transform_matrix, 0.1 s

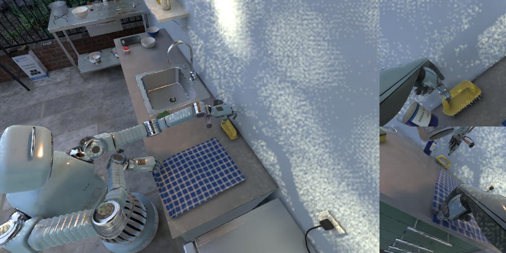R 268 298 932, 1 0 -100, 80 61 0, 0, tips 17 73 127, 16 107 128, 7 68 82, -9 63 71, -21 61 62. L 586 702 1049, 13 12 -98, -73 -66 -18, 26, tips 17 -54 128, 16 -124 128, 7 -68 82, -9 -63 72, -20 -61 63. Camera 647 8 1885, -25 54 -80, 92 38 -3
right matrix: -0.607 0.795 0.006 0.268 0.795 0.607 -0.001 0.298 -0.004 0.004 -1.000 0.932; gripper: 0.000; thumb: 0.017 0.073 0.127; index: 0.016 0.107 0.128; middle: 0.007 0.068 0.082; ring: -0.009 0.063 0.071; little: -0.021 0.061 0.062
left matrix: 0.670 -0.731 0.130 0.586 -0.742 -0.659 0.119 0.702 -0.001 -0.176 -0.984 1.049; gripper: 0.026; thumb: 0.017 -0.054 0.128; index: 0.016 -0.124 0.128; middle: 0.007 -0.068 0.082; ring: -0.009 -0.063 0.072; little: -0.020 -0.061 0.063

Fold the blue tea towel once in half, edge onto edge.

right matrix: -0.613 0.790 0.005 0.267 0.790 0.613 -0.001 0.297 -0.004 0.003 -1.000 0.932; thumb: 0.016 0.073 0.127; index: 0.016 0.105 0.128; ring: -0.010 0.063 0.071; little: -0.020 0.060 0.062
left matrix: 0.670 -0.731 0.130 0.586 -0.743 -0.659 0.119 0.702 -0.001 -0.176 -0.984 1.049; thumb: 0.016 -0.053 0.128; middle: 0.007 -0.069 0.081; ring: -0.009 -0.063 0.071; little: -0.020 -0.061 0.062
